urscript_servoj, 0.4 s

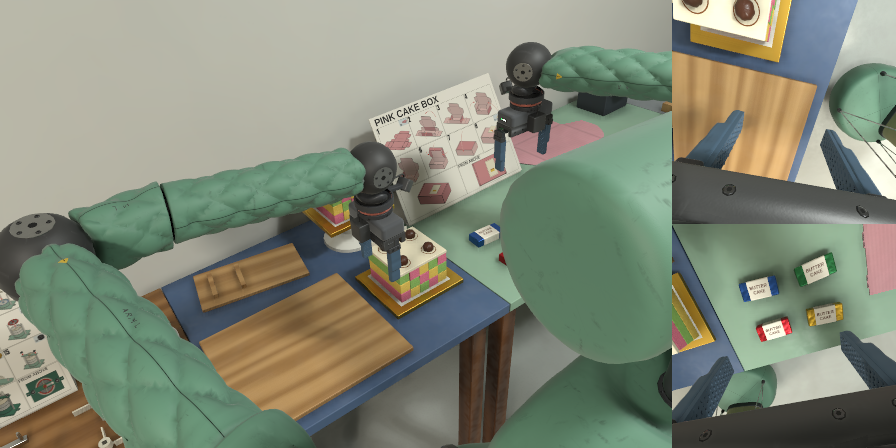R joints 100 61 -96 98 -86 91 -149, 793 -425 1022, 0 0 -100, 11 -99 0, 110. L joints 101 29 -100 114 96 -82 4, 659 -14 983, 1 0 -100, -98 -19 -1, 80. Torso joints 629. Camera -81 269 1642, 79 -22 -58, -35 -93 -12
servoj([1.7370, 1.0597, -1.6793, 1.7179, -1.4925, 1.5886, -2.6002]) # right
rq_move(1) # right
servoj([1.7576, 0.5144, -1.7458, 1.9914, 1.6694, -1.4227, 0.0771]) # left
rq_move(71) # left
set_torso([0.629])

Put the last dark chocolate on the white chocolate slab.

servoj([1.7388, 1.0590, -1.6783, 1.7150, -1.4912, 1.5908, -2.6023]) # right
servoj([1.7680, 0.5427, -1.7492, 2.0534, 1.6759, -1.4217, 0.1081]) # left
set_torso([0.627])
